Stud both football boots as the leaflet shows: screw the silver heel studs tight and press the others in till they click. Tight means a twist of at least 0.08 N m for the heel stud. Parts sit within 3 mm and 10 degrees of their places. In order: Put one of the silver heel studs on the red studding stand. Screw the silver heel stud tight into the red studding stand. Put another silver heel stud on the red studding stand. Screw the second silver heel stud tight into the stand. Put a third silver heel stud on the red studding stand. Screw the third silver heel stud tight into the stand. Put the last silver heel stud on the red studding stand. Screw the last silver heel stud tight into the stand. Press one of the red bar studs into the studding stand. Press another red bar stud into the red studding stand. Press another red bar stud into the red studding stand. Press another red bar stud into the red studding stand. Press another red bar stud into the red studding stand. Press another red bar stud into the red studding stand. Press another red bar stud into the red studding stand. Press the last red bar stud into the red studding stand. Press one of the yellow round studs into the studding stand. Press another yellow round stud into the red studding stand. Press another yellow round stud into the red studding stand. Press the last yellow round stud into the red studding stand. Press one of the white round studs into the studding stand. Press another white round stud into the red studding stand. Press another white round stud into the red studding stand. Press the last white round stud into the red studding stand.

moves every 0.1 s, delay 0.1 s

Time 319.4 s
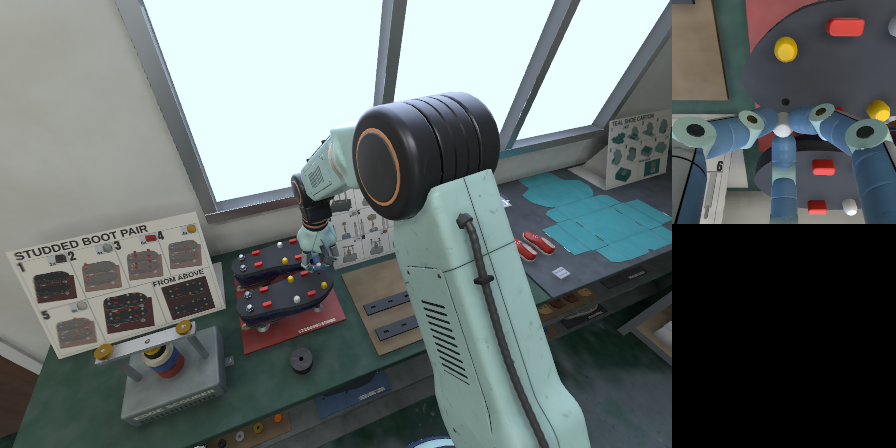C543 R494650367500600500401500516011t500486646i511506646m489507646e524534305

hold
R500506498
R500512496
R500511497
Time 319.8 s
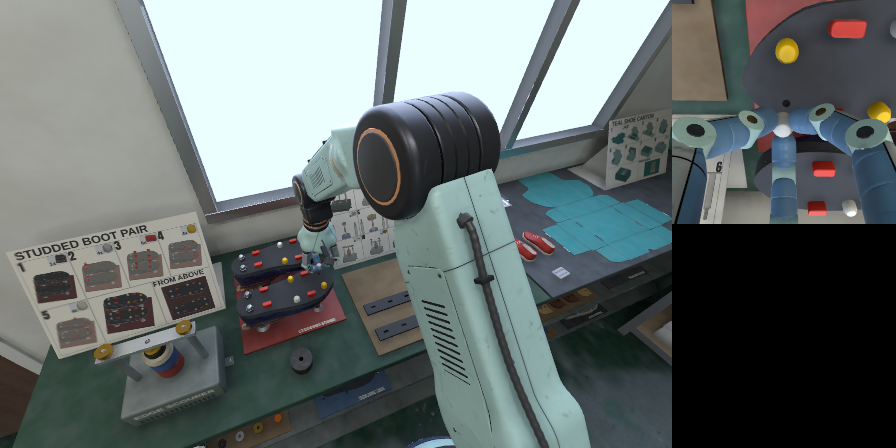C543 R494652366500600500401500516011t500486646i511506646m489507646e523535306

R500508499
R500506500
R500505500
hold
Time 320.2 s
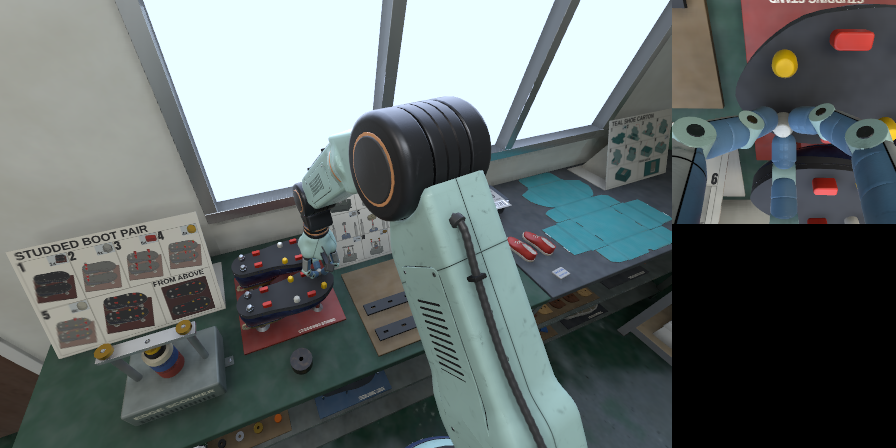C543 R494655365500600500401500516011t500486646i511506646m489507646e523536307

hold
R501504500t500511495i486491491m513491492
R501507500t500518490i478486484m521486485
R501509500t500519489i477486483m522486484
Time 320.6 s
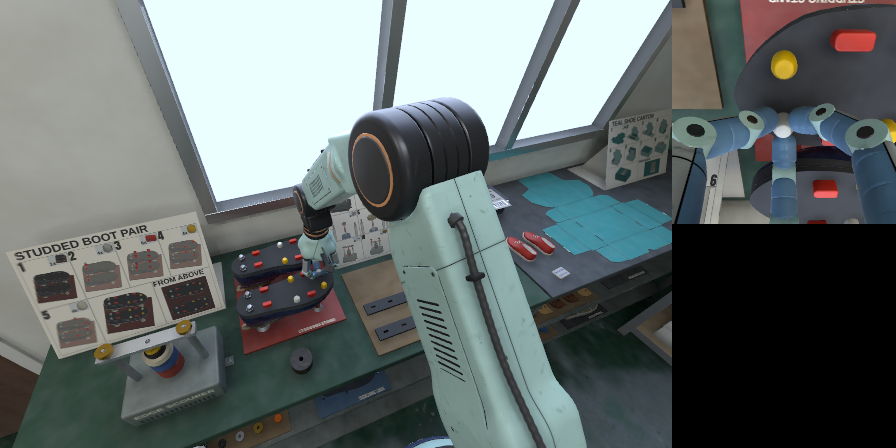C543 R494656366500600500401500516010t500487645i511506646m489507645e523536307

R501511500
Rt500518490i476486483m523486483
hold
R501506500
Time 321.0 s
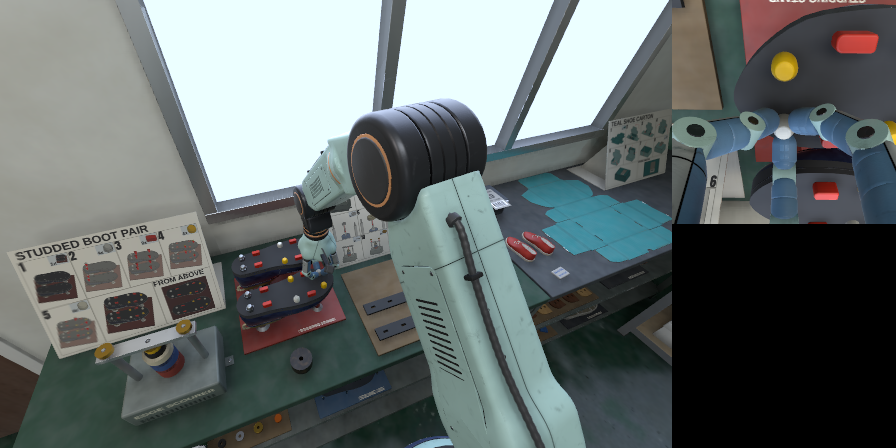C543 R494656366500600501401500516009t500487645i510506645m489507645e523536308

R501503500
R501499500
R501497500
R501497500
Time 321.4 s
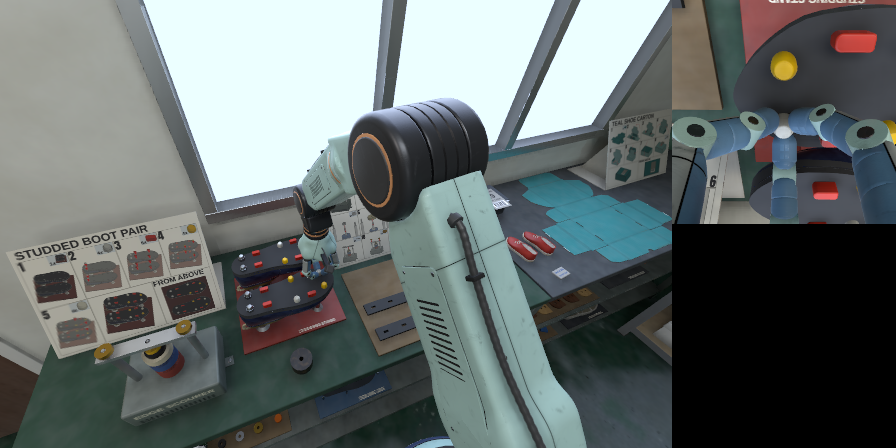C543 R494656365500600500401500516009t500488645i510506645m489507645e523536307

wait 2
R501499500t500509495i487492492m512493493
R501500500t500500499i499500500m501500500
Rt500498500i502501500m498501500
R501498500t500497500i502501500m498501500
R503487501
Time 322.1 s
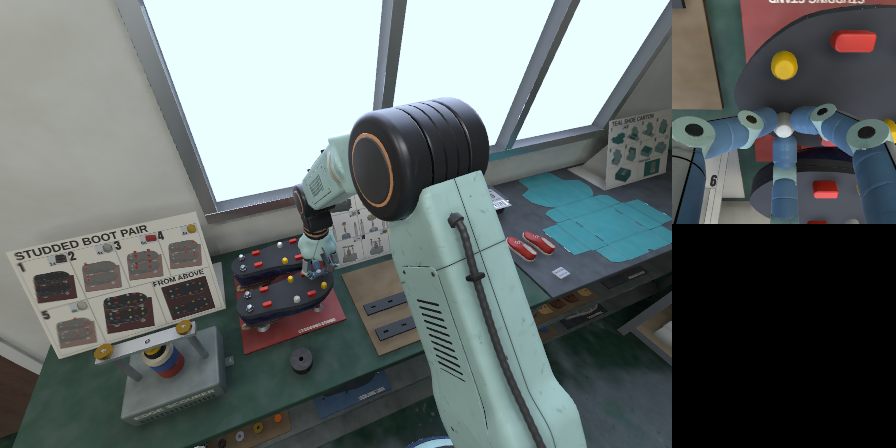C543 R494655365500600500401500516014t500486645i512508646m487508646e523536307

R508476503t500499500i501500499
R526479509500498500500t500499501i503501500m498501500
R546489516500496500500t500498501
R556498520500496500500t500497501i503501501m497501501
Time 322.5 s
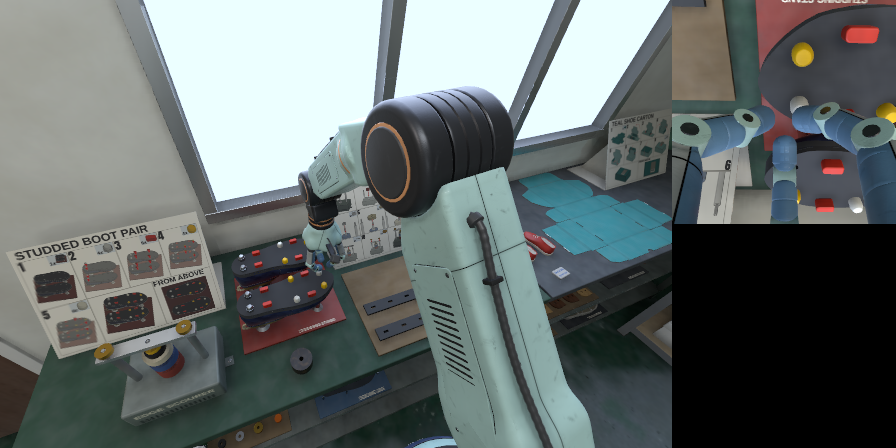C543 R502648368500600500401500514017t500484646i514508646m486509646e530532305

R558505520500496500500
R556513520500495499500
R556517520500495499500i501501500
R556520520500495499500
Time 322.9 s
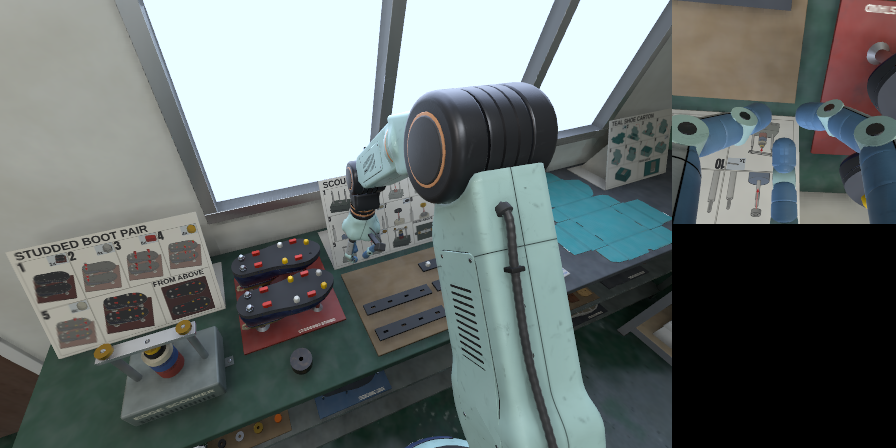C543 R527651377500600500400500507022t500481646i516509646m484509647e540535311

R555522519500496499500
R554523519501496500500
R556523519501495500500
R555522518501495499500
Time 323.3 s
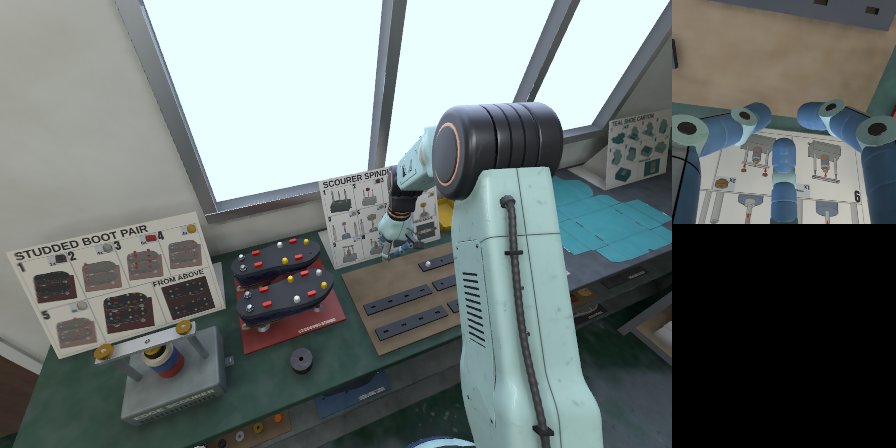C543 R552660385499600500400499500023t500481646i517510646m484509647e551543320

R554522519500496499500
R553522519500496499500
R550523517501496499500
R534525512501497499500
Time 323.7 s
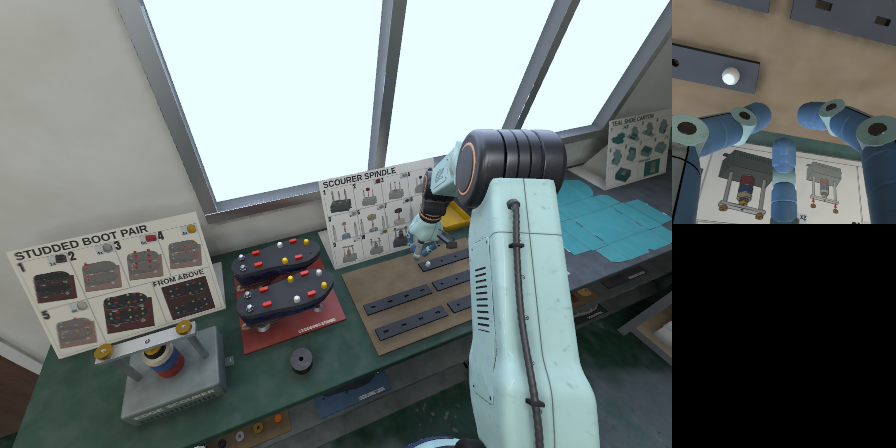C543 R575670393500600499400500493023t500481646i517510646m484509647e563555328

R517525506
R505515502
R501505501
hold
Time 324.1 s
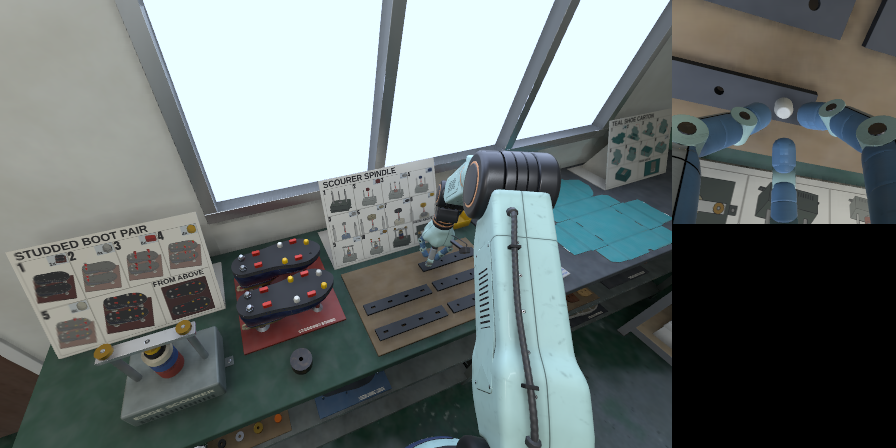C543 R583678396500600500400500491023t500481646i517510646m484509647e566561330

hold
R499508500
R499515500
R500515500
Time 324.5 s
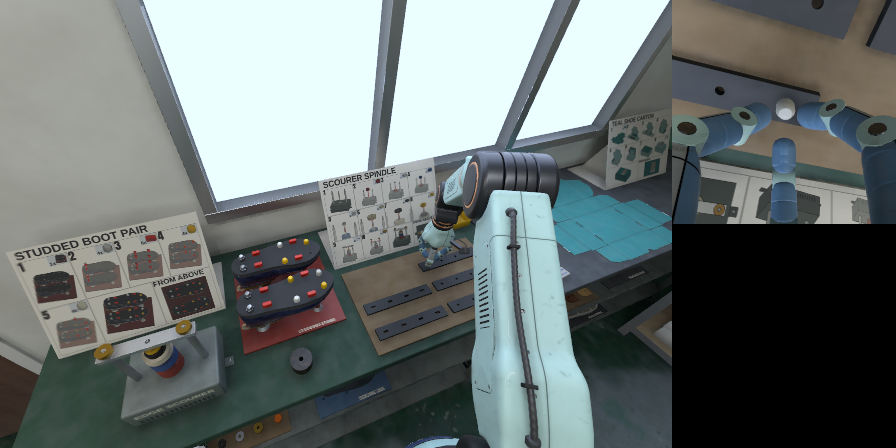C543 R583681396500600500400500491023t500481646i517510646m484509647e566563332

R500510500
hold
hold
hold
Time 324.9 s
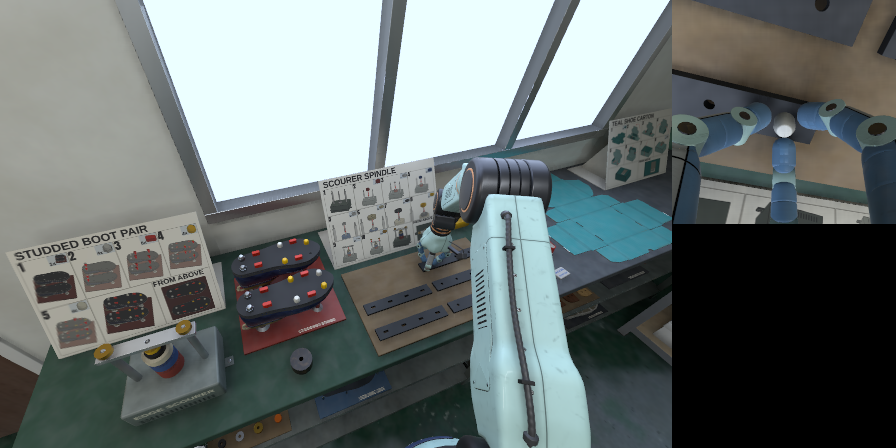C543 R583684396500600500400500491023t500481646i517510646m484509647e566565332

Rt500504500i496498500m504498500
hold
Rt500504500i496498500m504497500
Rt500504500i496497500m504497500
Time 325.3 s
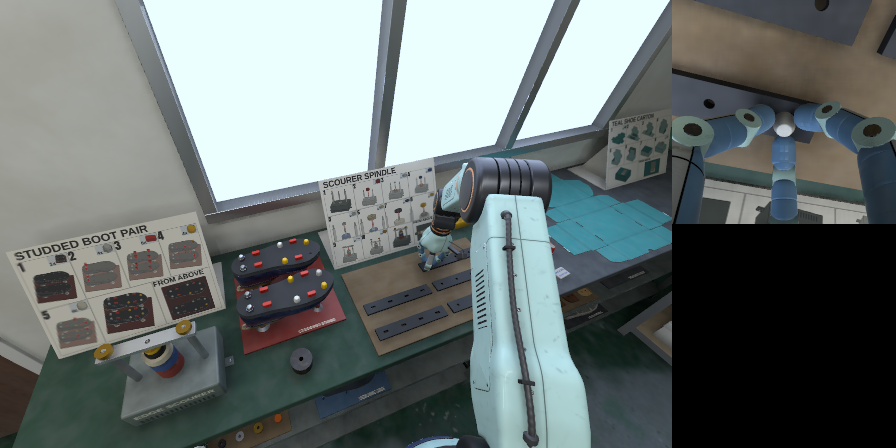C543 R583684396500600500400500491015t500485646i514508646m487508647e566565332

Rt500504500i496497500m504497500
Rt500501500i499499499m502499499
Rt500504497i494497496m507496496
Rt500508495i489494493m512494492
Rt500511494i486492492m514492491
